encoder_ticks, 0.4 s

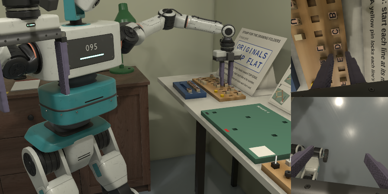R joints 152 52 -131 91 -55 102 -150, 417 -344 287, 0 0 -100, 0 -100 0, 128. L joints 42 105 -61 70 107 -78 -67, 249 724 35, 0 0 -100, 55 84 0, 30. Torso joints 304. Base. Camera 1031 -629 500, -67 67 -33, 71 70 -3
3783,2636,556,3089,1417,3207,339,128,2530,3244,1354,2845,3266,1165,1284,30,304,0,0,2048

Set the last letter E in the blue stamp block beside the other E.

3783,2636,556,3088,1418,3207,339,128,2531,3244,1354,2844,3266,1166,1283,0,304,0,0,2048
